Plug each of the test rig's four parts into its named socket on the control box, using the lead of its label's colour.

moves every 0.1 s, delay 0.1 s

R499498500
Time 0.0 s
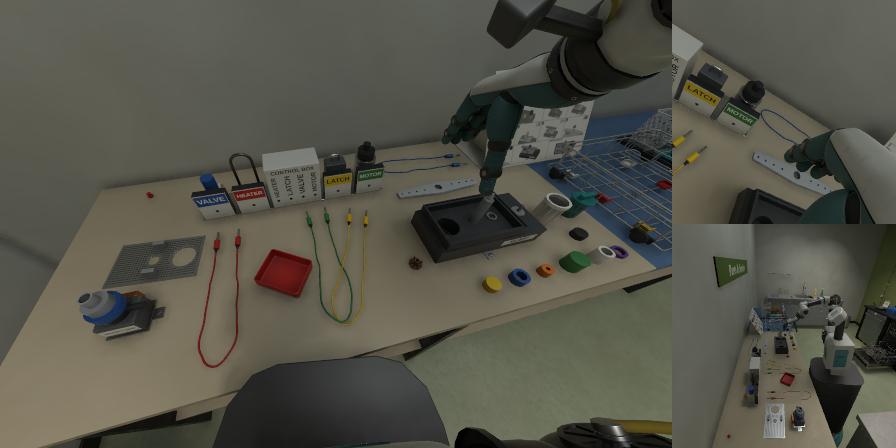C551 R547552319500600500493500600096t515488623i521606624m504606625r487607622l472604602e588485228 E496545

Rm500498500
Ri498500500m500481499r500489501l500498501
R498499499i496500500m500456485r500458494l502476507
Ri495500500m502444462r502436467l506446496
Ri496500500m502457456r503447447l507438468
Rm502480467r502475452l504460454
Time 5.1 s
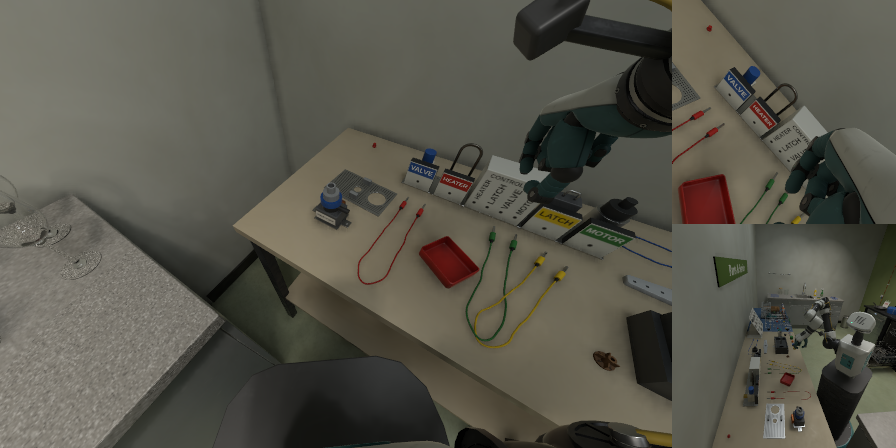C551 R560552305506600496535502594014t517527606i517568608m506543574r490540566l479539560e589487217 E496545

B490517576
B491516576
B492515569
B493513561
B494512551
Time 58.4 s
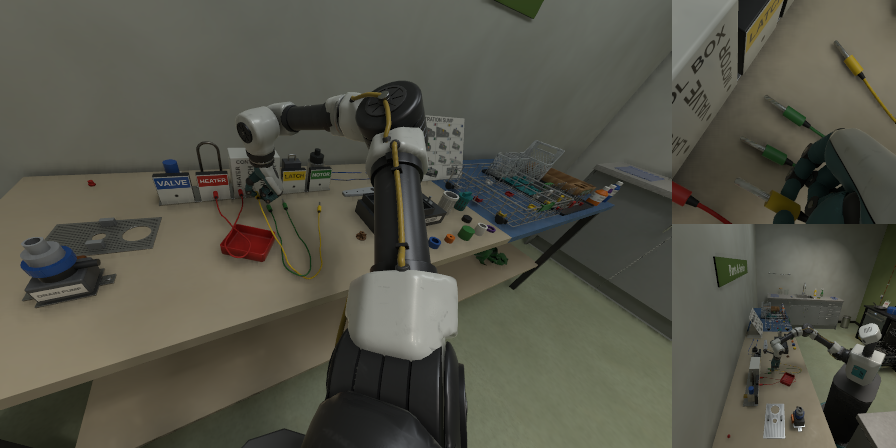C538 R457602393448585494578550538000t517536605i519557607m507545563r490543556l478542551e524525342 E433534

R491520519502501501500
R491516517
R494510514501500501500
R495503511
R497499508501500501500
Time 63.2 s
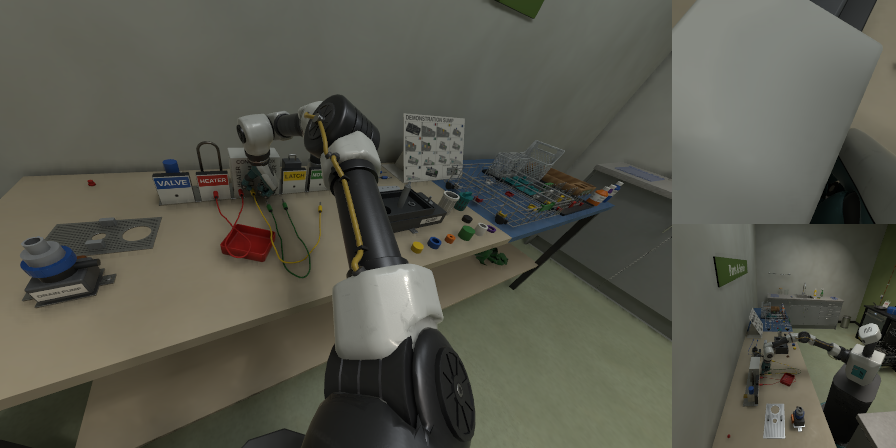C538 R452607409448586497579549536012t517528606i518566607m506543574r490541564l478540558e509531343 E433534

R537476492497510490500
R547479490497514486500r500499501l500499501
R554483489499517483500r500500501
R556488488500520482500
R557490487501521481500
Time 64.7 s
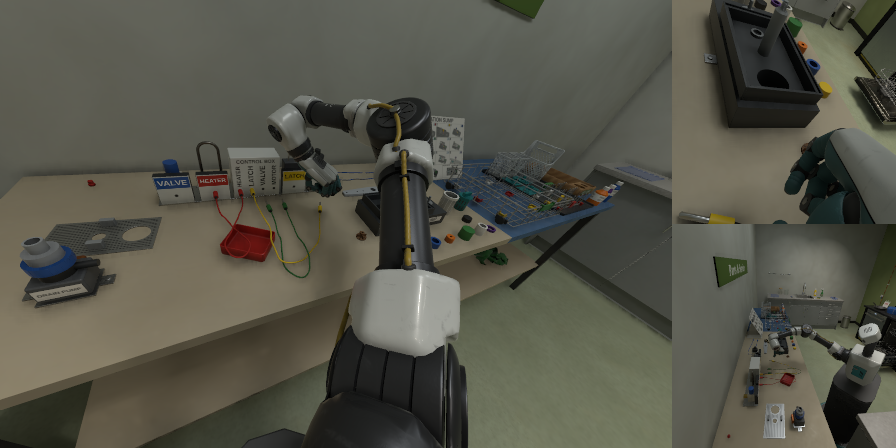C538 R505594400504599516598499479012t517528606i518566607m506543574r490540566l478539559e531528343 E433534

R502511504501493501500
R503522508500488501500
R503529512500484500500
R503533512501485500500
R502532509501489500500
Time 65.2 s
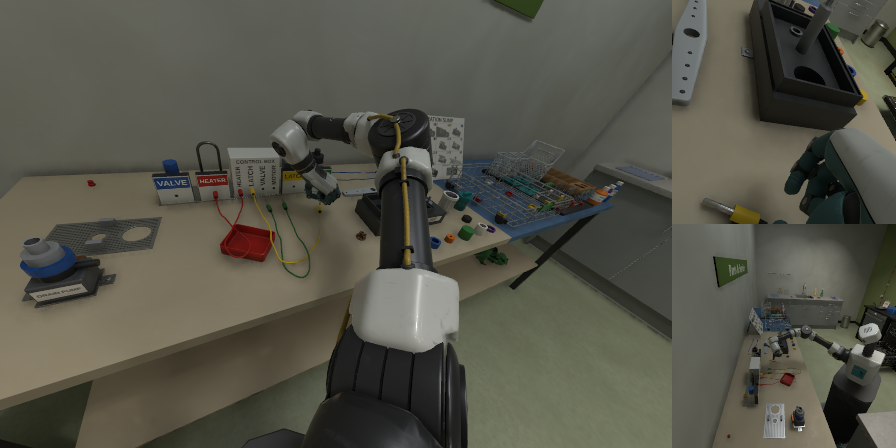C538 R506606406500599517600500499012t517528606i518566607m506543574r490540566l478539559e533534345 E433534

R502527504501494501500
R501520502
R501511500
R501504499500500500500
R501500498
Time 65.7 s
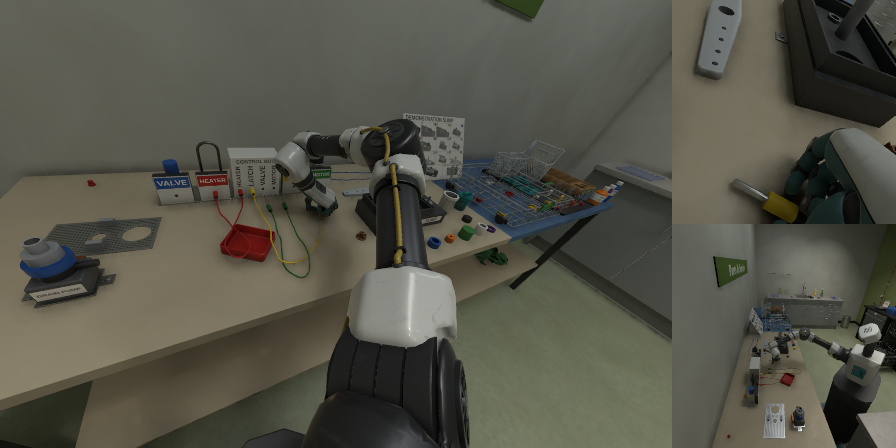C538 R506617408499598518600500505012t517528606i518566607m506543574r490540566l478539559e532537346 E433534

hold
hold
Rt500505500i500496500
hold
Ri500496500
Ri500496500
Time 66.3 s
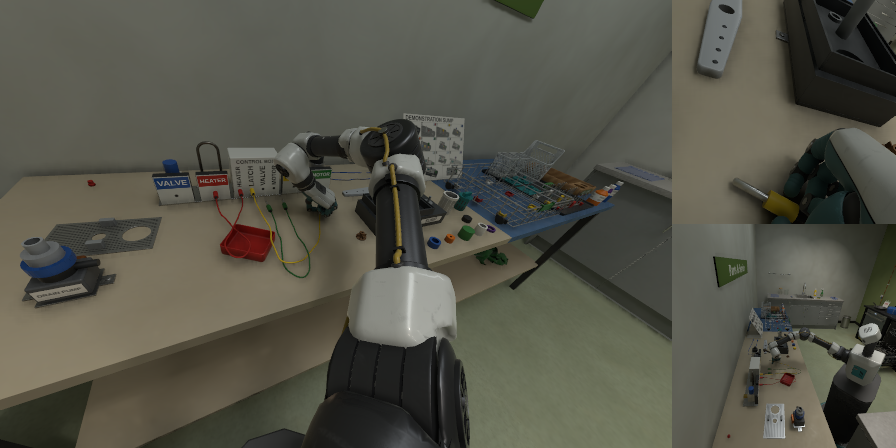C538 R506617408499598517600501505007t517532606i518563607m506543574r490540566l478539559e532537346 E433534

Ri500496500
Rt500497500i500496500
Rt500496500i500495500
Rt501503498i501496498
Rt502516493i503488493m500500497r500500497l501501498
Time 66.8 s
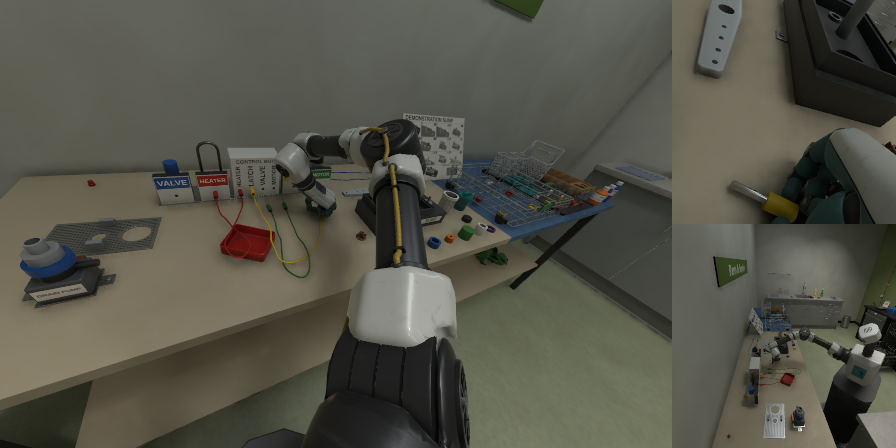C538 R506617408499598517600501505005t517530606i518558607m506543574r490540566l478539559e532537346 E433534

Rt503525486i504481486
Rt503525485i504479484m500500497r500500497l501500497
Rt504522487i502479485m500500497r500500497l500500498
Rt503517491i502482489m500500497r500500497l500500498
Rt503513494i502486492m500500497r500500497l500500498
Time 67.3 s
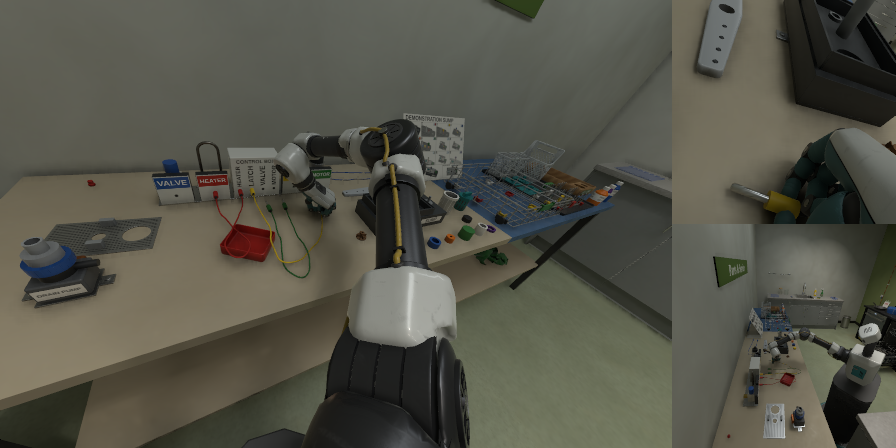C538 R506617408499598517600501505000t517536605i519558607m506543569r490540562l479540556e532537346 E433534

Rt502509496i502489495m500500497r500500497l501501498
Ri501489494m500500497l500501498
Rm500500497r500501497l500501498
hold
R500495498t502511495m500501498l500501498
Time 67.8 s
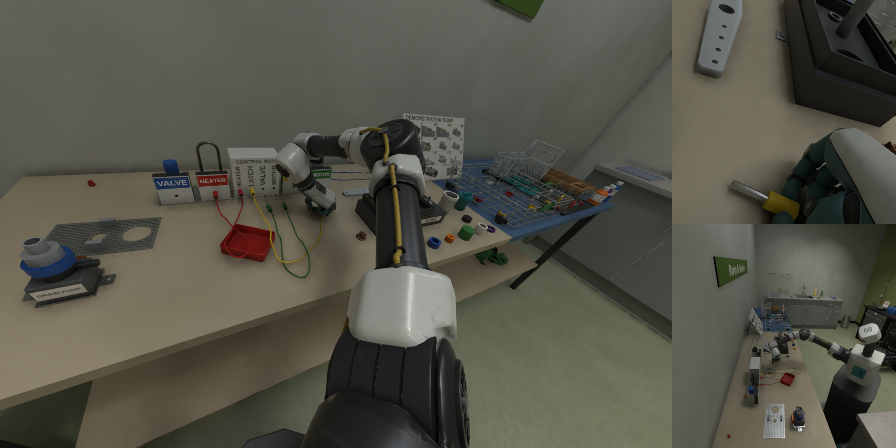C538 R506617408499598517600501505001t517535606i518557607m506543565r490541558l479541553e532537346 E433534

R500490498500499499500m500501498r499501498
R498482497500497499500
R494476497500494499500
R488473496499490499500t502511494m500501499r500502499l500500499
R481473496499485500500
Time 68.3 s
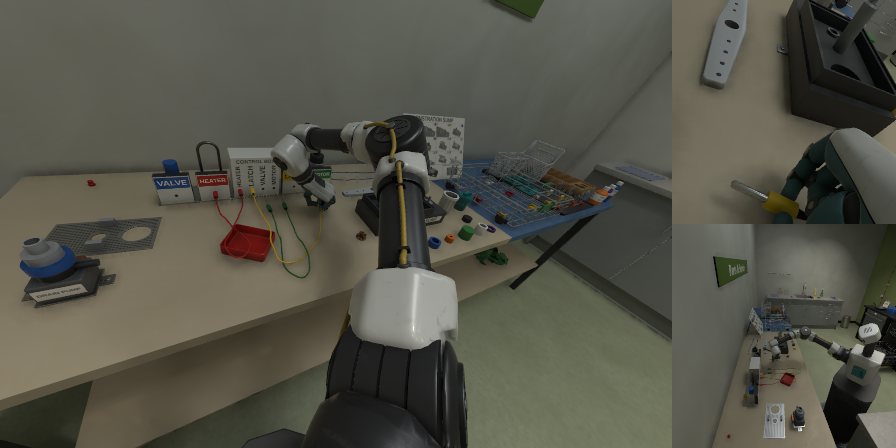C538 R503608407499599517599499513002t517535606i518557607m506545563r490542556l478542551e533533345 E433534

R478477496500482500500
R477480496500481501500
R481485496500484501500
R488490496501489501500
R493494497501494500500
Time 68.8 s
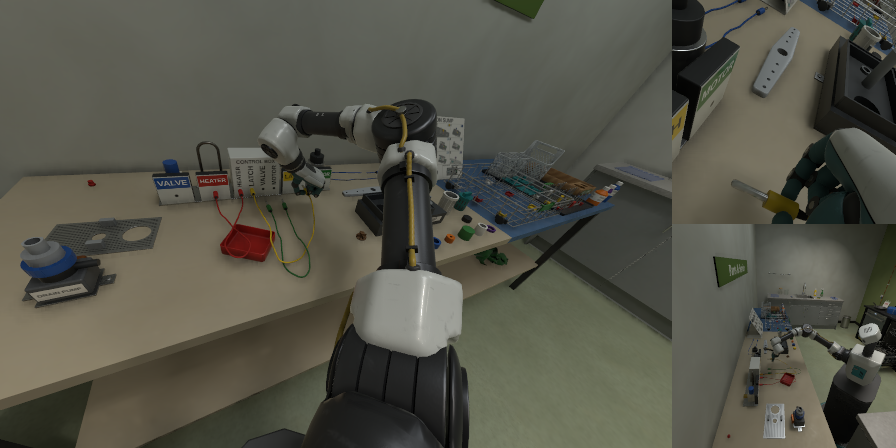C538 R492600406494599515591500541002t517535606i518557607m506545562r490543555l478542551e534528343 E433534

R497496498500497500500
hold
hold
hold
R500502502500501501500
R498506506
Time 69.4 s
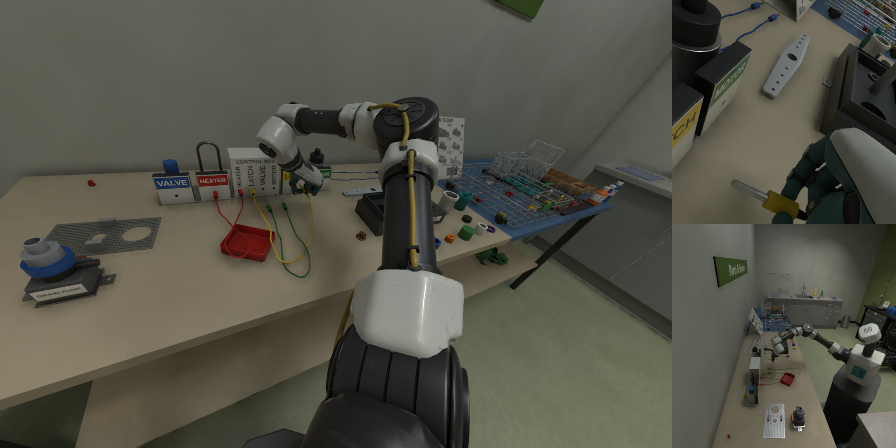C538 R491599406493599515590500543002t517535606i518557607m506545562r490543555l478542551e533528343 E433534

R495514512501502501500
R493519517502503501500
R493519519501503500500t502512494i502488493
R493515518501502500500t502515492i503486491
R494509514501501501500t503517490i503483489
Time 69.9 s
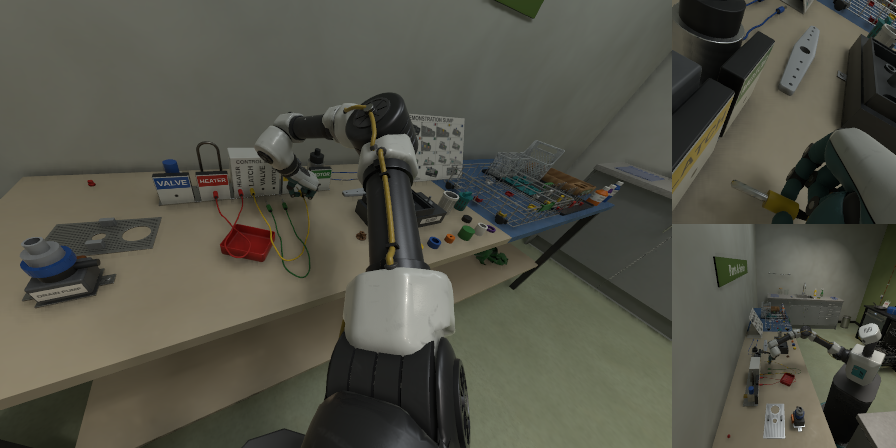C538 R489608413493598516592500539002t517535606i519557607m506545562r490543555l478542551e522529344 E433534

R496503510t503520488i501482487
R497498507t504519489i503482488
R497498506t503515492i503486491m500500499r500500499l500501499
R498498504t502510495i502490494
R499498502
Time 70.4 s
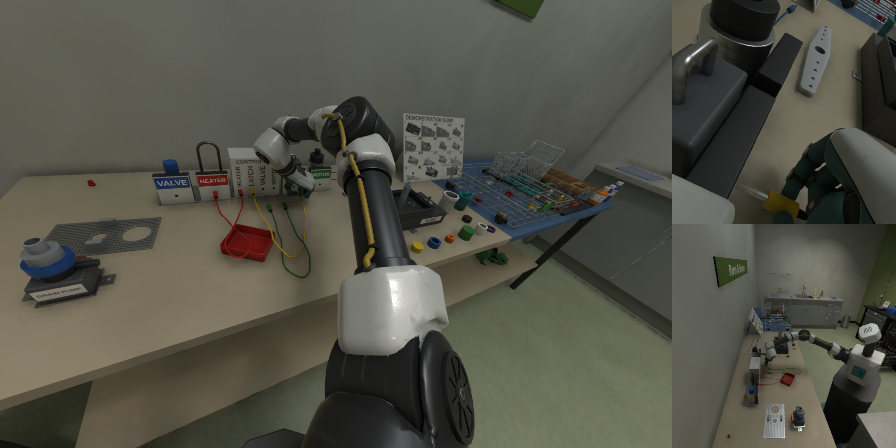C538 R486611420492598517592501539001t517535605i519557607m506545562r490543555l478542550e513532344 E433534

Rl501500501
R501497499
hold
hold
R499498502
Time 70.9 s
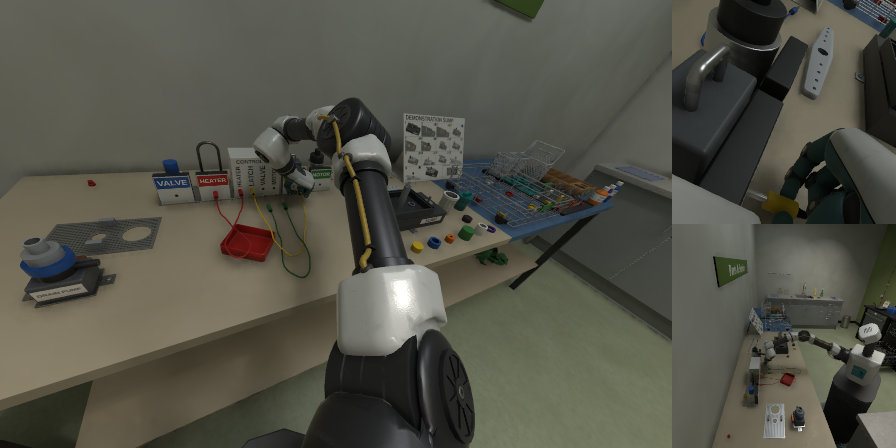C538 R485611420492598517592501539002t518535605i520557607m506545561r490543555l478542551e513532344 E433534

R497498505
R496498508
R496498510t503512494i502488493m500500501r500500501
R495498512t504515492i502486491l500499500
R496498512t504517490i503484490
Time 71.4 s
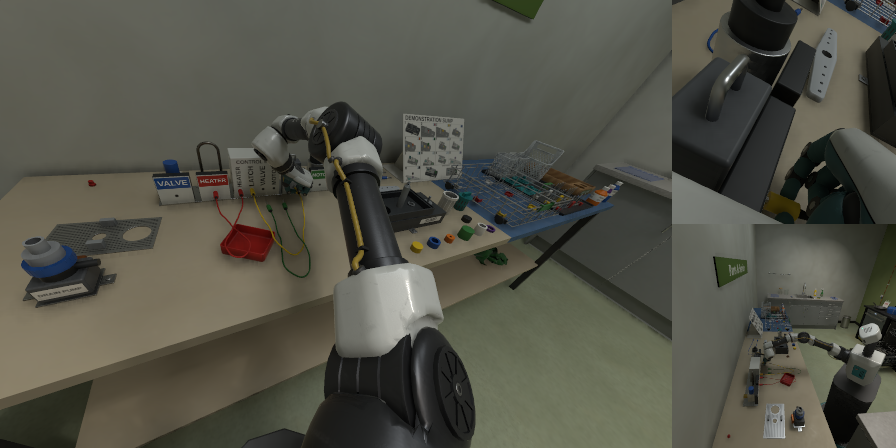C538 R483611424492598517592501539002t516535605i519557607m506545562r490543555l478542551e507536345 E433534

R496498512t505520488i504482488
R497498510t505522486i504480486
Rt506524484i505479484
Rt506524484
R503498500
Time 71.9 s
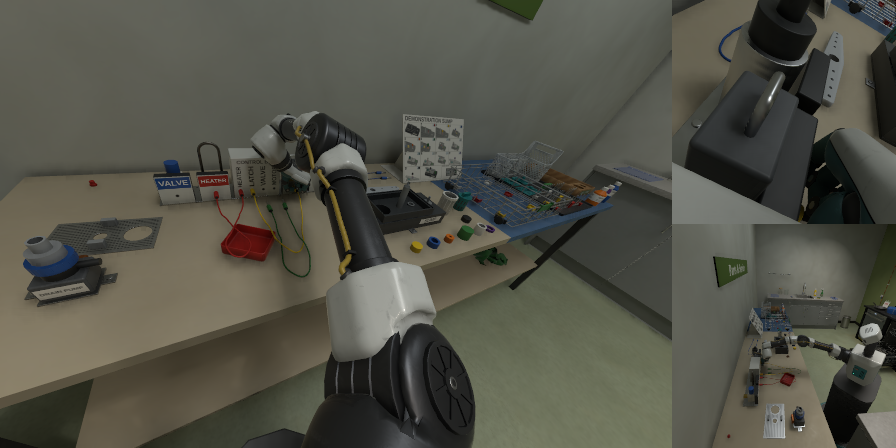C537 R481611428492598517592501538001t514535605i519557606m506545562r490543556l478542551e503539346 E433534

R505498496
R505498495
hold
hold
R501497497500500500500
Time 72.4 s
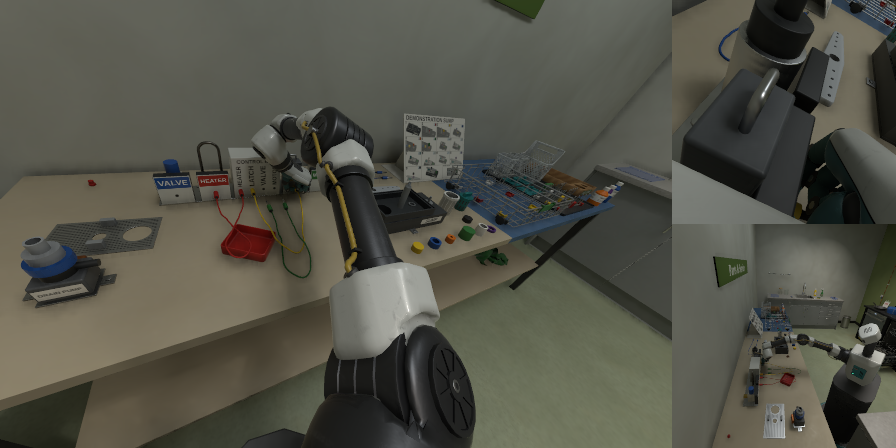C538 R482611426492598517592501539001t516536605i519557606m506545562r490543556l478542551e507536344 E433534

hold
hold
hold
R501497498
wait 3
Rt504522486i505479485
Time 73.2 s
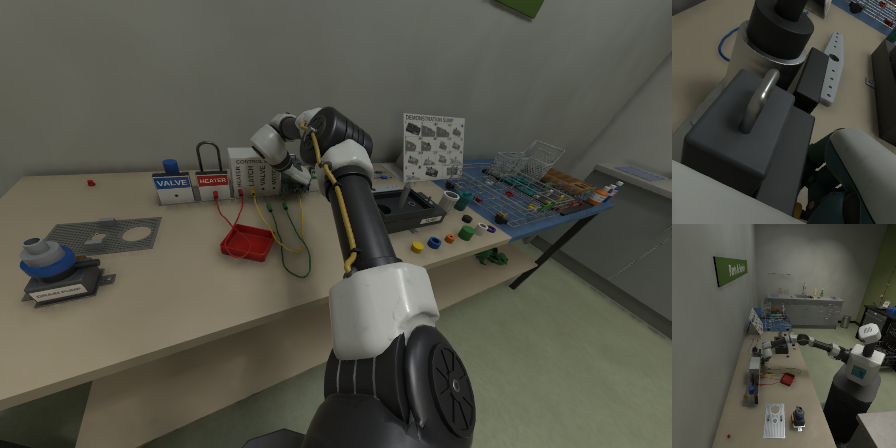C538 R482611426492598517592501539001t516536605i518558607m506545562r490543556l478542551e506536344 E433534

Rt502512494i502489494
Rt500499500i500499500
R501498497t500497500i500502500
Rt500495501i500503499
Rt500493501i499507499m500499503r500498502l501499502
Rt501493502i499508500m500499506r500499504l500499503
Rt501497500i499505501r500498507l501498506
Rm500500506l500499504
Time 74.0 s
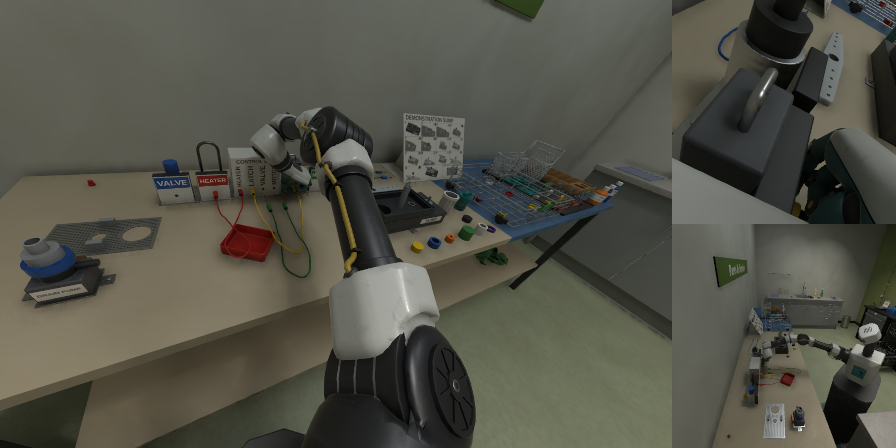C538 R482611425492598517592501539013t516527607i517566607m506544566r490542558l478540553e506536344 E433534

Rt501501499m500500506r500500504
Rr500500502l500500502
R502494497m500499504r500500502
R504488496500501500500m500500502
R502481492499502499500m500500501r500500502l501500502
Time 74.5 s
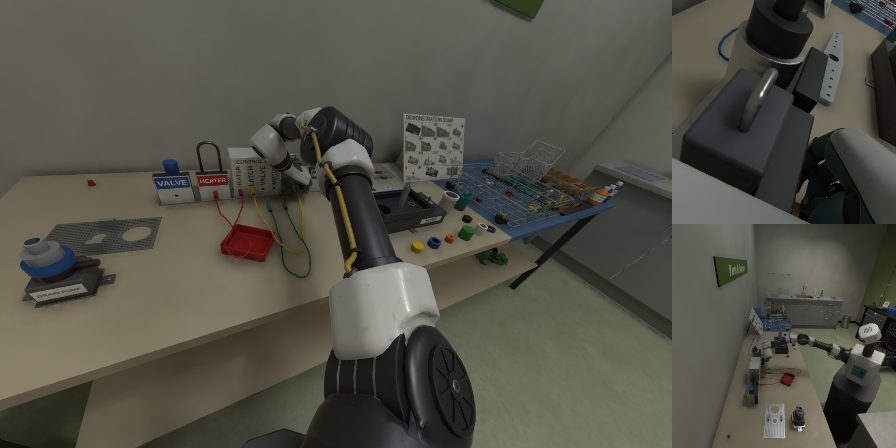C538 R482610425492598517592500539013t517528606i517567608m506544574r490541564l478539558e507535344 E433534

R497475485498502499500r500499501
R488473476r500499501
R480474468499502500500
R473480461
R468485457
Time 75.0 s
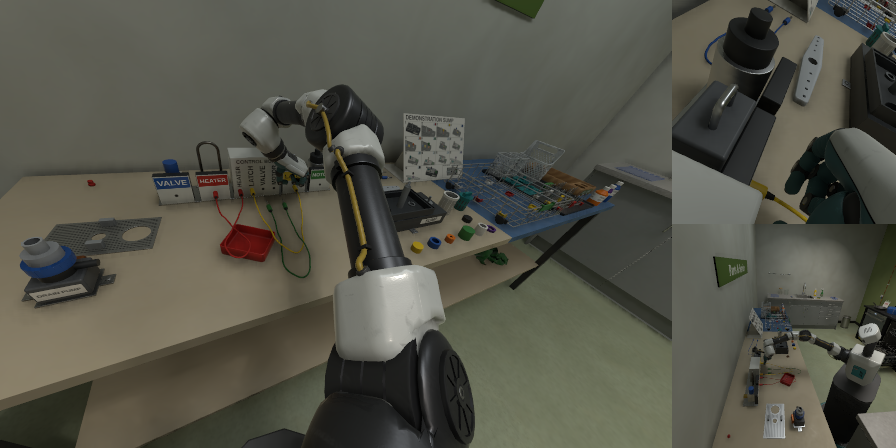C538 R478599417493599516593501536013t517528606i517567608m506544574r490540566l479539559e508527342 E433534

R469489458
R473490462500501500500
R480493470
R486494479
R493496488
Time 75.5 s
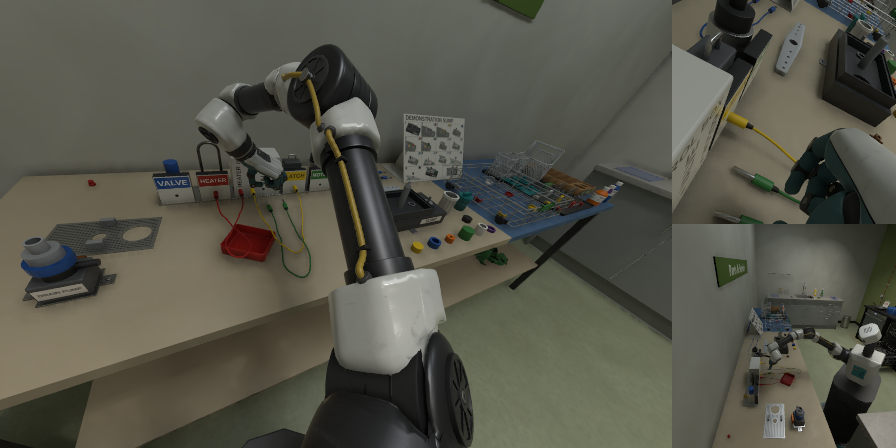C538 R463594398494599516594500534013t517528606i517567608m506544574r490540566l479539559e501518335 E433534

hold
hold
hold
B498498502
B492494507
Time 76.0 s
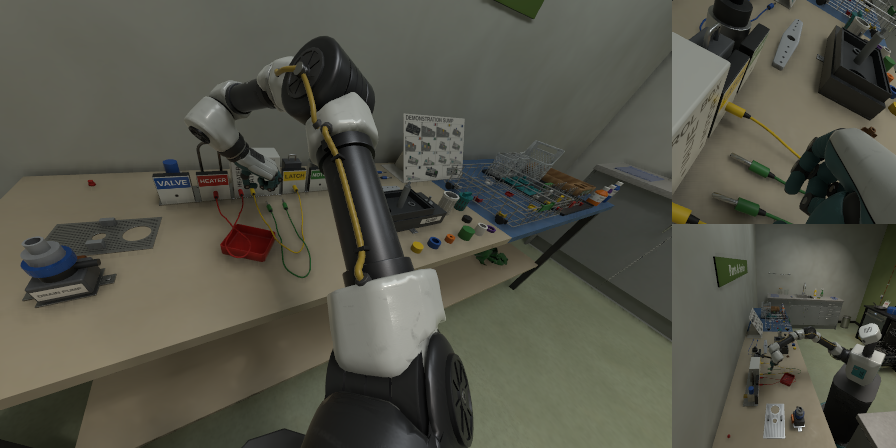C538 R461594395494599516594500534013t517528606i517567608m506544574r490540566l479539559e500517334 E433534

B483487513
B474481520
B468476525
B464473528
B462472529
